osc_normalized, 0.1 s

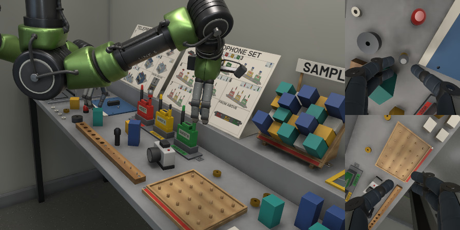R 368 -366 251, 1 0 -100, -78 -62 -1, 29, tips 0 -24 146, 12 23 147, -12 22 147. L 386 277 61, -5 -2 -100, 95 31 -5, 28, tips 0 23 146, 12 -22 147, -12 -22 147. Base. Camera -111 -848 501, 59 73 -36, 79 -60 8

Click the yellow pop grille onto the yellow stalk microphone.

[0.000, 0.000, 0.000, 0.000, 0.000, 0.000, 0.54, 0.000, 0.000, 0.000, 0.000, 0.000, 0.000, 0.000, 0.000, 0.000, 0.000, 0.000, 0.000, 0.000, 0.000, 0.000, 0.55, 0.000, 0.000, 0.000, 0.000, 0.000, 0.000, 0.000, 0.000, 0.000, 0.000, 0.000, 0.000]
